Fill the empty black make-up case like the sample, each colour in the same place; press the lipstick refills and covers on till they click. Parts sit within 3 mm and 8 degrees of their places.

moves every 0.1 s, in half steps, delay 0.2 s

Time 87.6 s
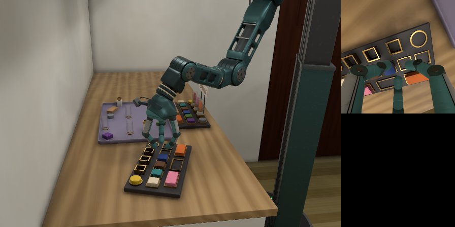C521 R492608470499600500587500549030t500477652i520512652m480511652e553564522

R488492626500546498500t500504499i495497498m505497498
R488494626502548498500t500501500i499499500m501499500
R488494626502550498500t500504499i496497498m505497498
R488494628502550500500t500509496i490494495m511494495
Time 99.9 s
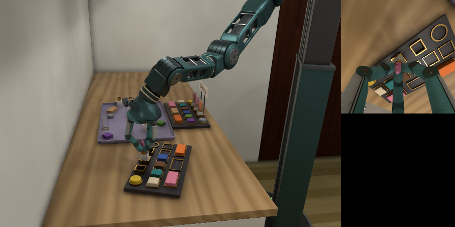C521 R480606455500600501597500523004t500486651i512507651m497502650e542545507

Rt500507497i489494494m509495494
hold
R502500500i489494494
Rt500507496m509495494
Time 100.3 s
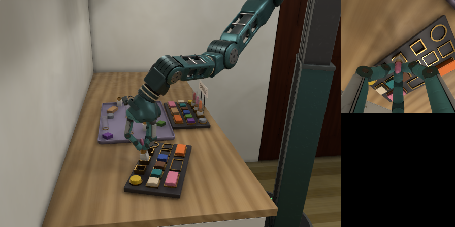C521 R480605455500600501597500523004t500486651i512507651m498501650e542545507

hold
R502504500
R504508499t500505498i491495496m507496496
R504508499t500502500i497498499m502499499
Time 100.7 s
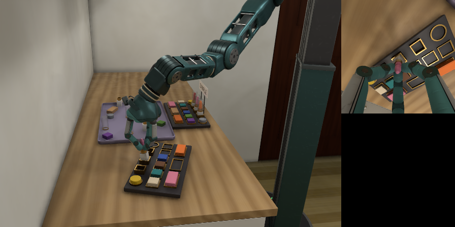C521 R480605455500600501597500523004t500486651i512507651m498501650e542545507

Rt500499500i501500500m499500500
Rt500499500i501501500m499501500
Rt500498499i502501499m498501499
Rt500498500m498501500
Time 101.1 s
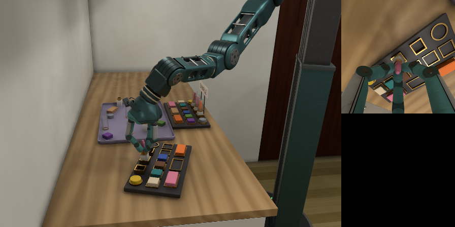C521 R481606455500600501597500523007t500484651i514508652m496502651e542546507

Rt500494500i505503500m493504500
Rt500494501i505503501m488507502
Rt500496501m488507502
Rt500500501i501500501
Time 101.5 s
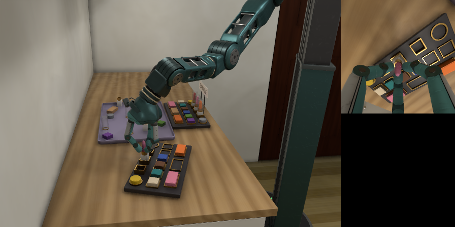C521 R480607455500600501597500523019t500479651i518510651m490506651e542546507

hold
Rm498501500
hold
Rt500499500
hold
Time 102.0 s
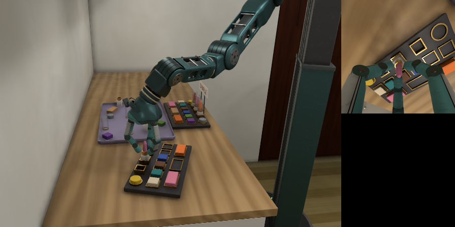C521 R480607455500600501597500523026t500479652i519511652m482511652e542546507

R500496500
R500484500
R500466502t500497500i503502500m497502500
R502444502t500492500i507504500m492504500
R502428511
R506440546500502500500
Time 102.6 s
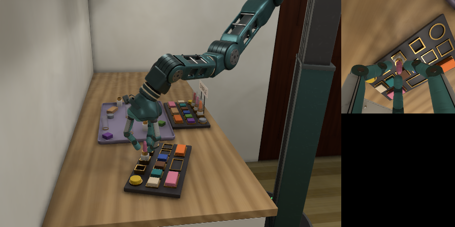C521 R480603455500600501597500523028t500477652i519511652m481511652e543546507

R508464587500504500500
R513494612500504498500
R512514618500506498500
R513528616500506498500
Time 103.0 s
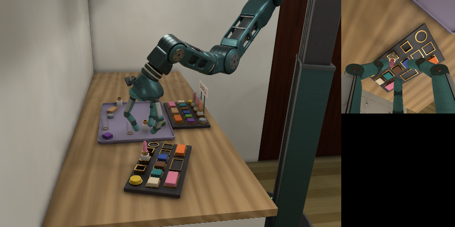C521 R481591464499600500598501521043t500470652i525515652m474515652e544552513

R513532614500508498500
R513534614502510500500
R513532614502510500500
R513532614500510498500
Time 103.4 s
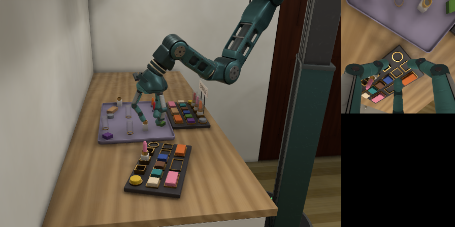C521 R484595489500600499599500517043t500470652i525515652m474515652e550565528

R513530612500512498500
R514530610502514500500
R511530604502514500500
R509532583502512500500
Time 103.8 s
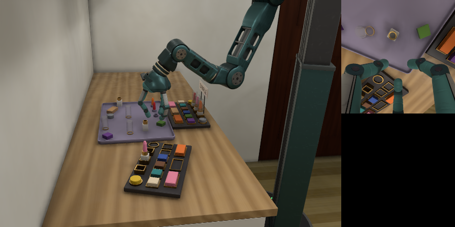C521 R487602513500600499600500509043t500470652i525515652m474515652e558573542

R507530560500510500500
R504526533
R502520513
hold
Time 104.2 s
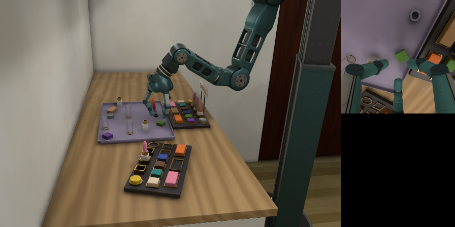C521 R489609531500600499600500500043t500470652i525515652m474515652e565577550

hold
R500500500
hold
R500502500
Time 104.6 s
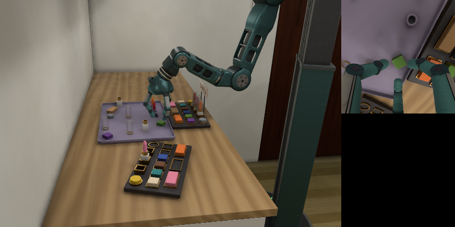C521 R489611533500600500600500499043t500470652i525515652m474515652e566577551

R500514500
R498526498
R498532498
R500530500t500502500i498499500m502499500
R502522500t500505500i496498500m504498500
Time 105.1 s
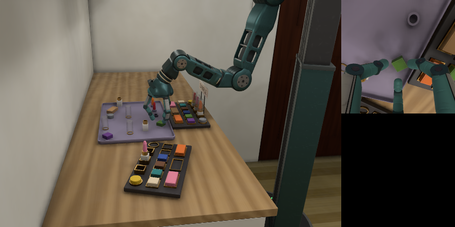C521 R489615533500600500600500499043t500470652i525515652m474515652e567578551

R500512500
Rt500505500i496498500m504498500
Rt500505500i496498500m504498500
Rt500505500i496498500m504498500
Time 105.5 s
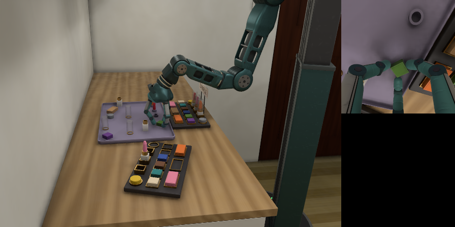C521 R489619533500600500600500499034t500475652i522513652m478513652e568578552

Rt500502499i497499499m503498499
Rt500505497i492496496m508495496
Rt500509495i487493493m513493493
R500498500t500510496i487493494m513492494
R501488494t500510496
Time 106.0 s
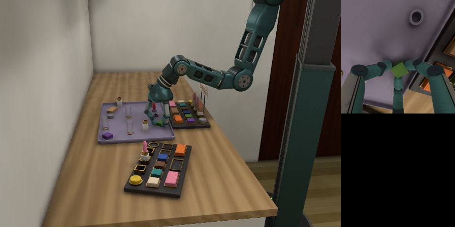C521 R489619533500600500600500499031t500477652i520512652m479512652e568578552

R501478484502498500500
R504476460502492500500
R505480432500486500500
R507482408498482498500
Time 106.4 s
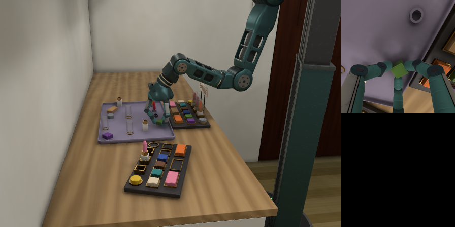C521 R489617531500600500600500500029t500478652i519511651m480512652e567578551

R510484396500482498500
R511486390500482500500
R511486388498482500500
R511486388498482500500
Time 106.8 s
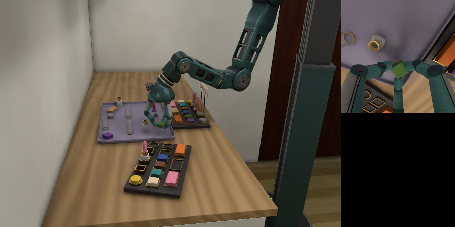C521 R491613514500600501599500511029t500478652i519511651m480512652e564576544

R511486390500484500500
R510486394500486500500
R509488400498488500500
R508496416498490500500
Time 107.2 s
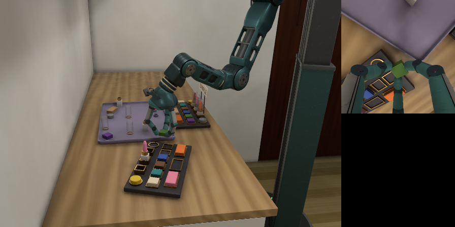C521 R493610490500600501597500524029t500478652i519511651m480512652e559572533

R506504436498492502500
R503512464
R501514486
hold
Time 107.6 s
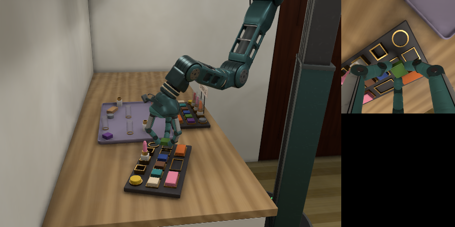C521 R495609470500600500595500532029t500478652i519511651m480512652e556566523

hold
hold
R500510502500498500500
R500520502
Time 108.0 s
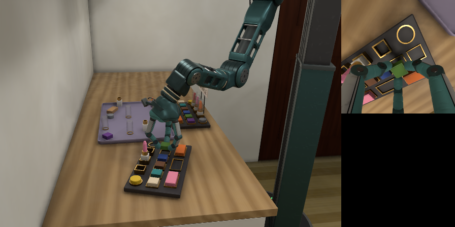C521 R495611470500600500595500532029t500478652i519511651m480512652e556566523

R500522502
R500516502t500507497i492495496m509494495
R500510500t500502499i497498499m503498499
Rt500499500i501500500m499500500
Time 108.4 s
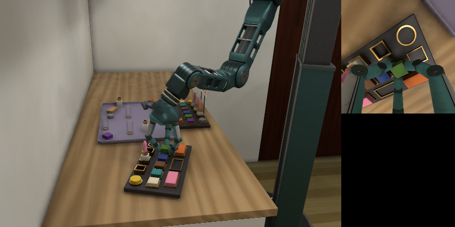C521 R495615470500600500594500533029t500478652i519511651m480512652e557566523

Rt500499500m499501500
Rt500498500i501501500m498501500
Rt500498500i502501500m498501500
Rt500498500m498501500
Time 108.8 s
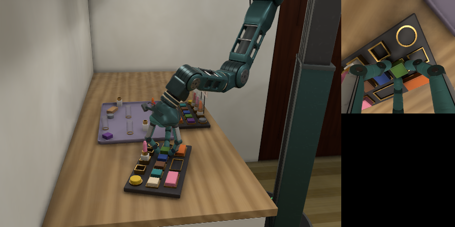C521 R495615470500600500595500533033t500476652i521512652m478513652e557566523

Ri502501500
Rt500498500i502501500
R500498502
R500484502i502501500
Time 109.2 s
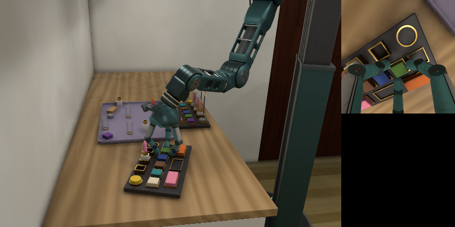C521 R495615470500600500595500533037t500473652i523513652m476514652e557566523

R499470508t500502500i499499500m502499500
R496464532500506500500t500508500i496498500m506496500
R492470566500514498500t500504500i495497500m503499500
R486478595500520498500t500503499i495497498m505497498
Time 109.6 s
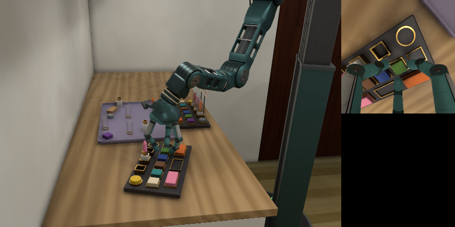C521 R495612470500600500595500533039t500473652i524514652m476514652e556566523

R485486611500524500500t500501500i500500501m501499500
R484492619502526500500t500503501i497499501m503498501
R484494619502528500500t500503501
R484494617500530500500t500502499i497498499m502499499
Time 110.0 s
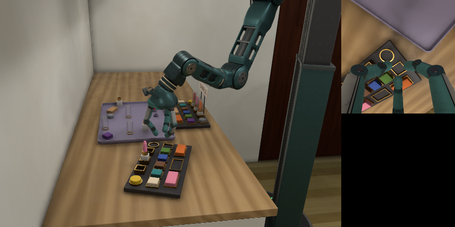C521 R492607489500600499598500520027t500478652i519511651m481511651e558571532

R484494619500530498500t500509497i489494495m511494495
R482494619502532498500t500503499i497498499m503498499
R482494619502532500500t500506497i492495496m508495496
R484496619502532500500t500496502i504503503m495503503
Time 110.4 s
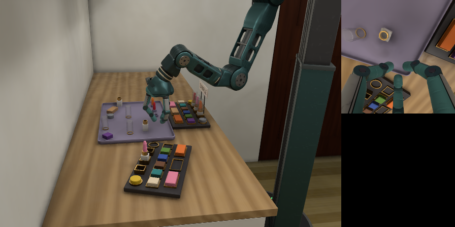C521 R489606514500600499600500498018t500483651i515508651m485508651e560574543

R484494619502532500500m495503503
R482494617502534500500
R482494619502534500500
R484494619500534500500
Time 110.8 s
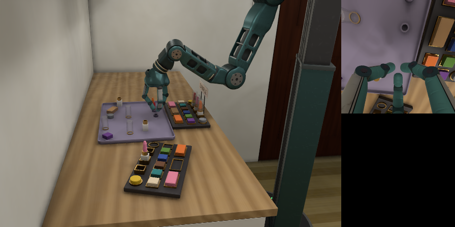C521 R485605540500600500597500474016t500483652i514508652m486508652e560575550

R484494617500532500500
R484494615502530500500
R484496607502528500500
R487502589502524500500
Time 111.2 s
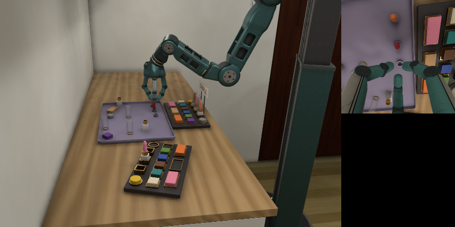C521 R482603565500600499587499451020t500482652i516509653m484509653e556574558

R491510568502518500500
R495514540502510500500
R497516516
R500510502
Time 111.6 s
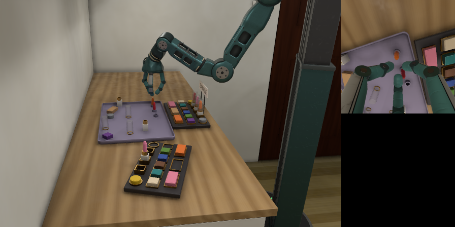C521 R479604584500600499577500437020t500482652i516509653m484509653e552572564

hold
hold
hold
R498526498
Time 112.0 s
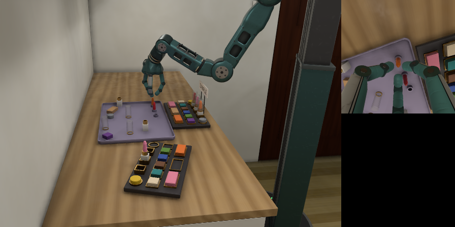C521 R479606586500600500576500435020t500482652i516509653m484509653e553572564

R498548498
R500550498
R500536500t500503500i497498500m503499500
R500522500t500505500i495497500m504497500
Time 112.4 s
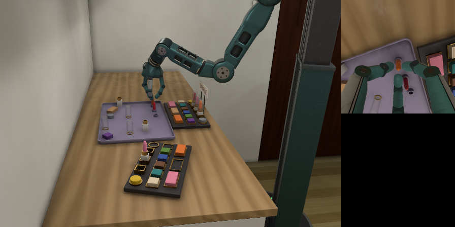C521 R479611586500600500576500435020t500482652i516509653m484509653e554573564

R500512500t500505500m505497500
Rt500505500i495497500m505497500
Rt500505500i499499500m503499500
Rt500503498i494497497m505497497
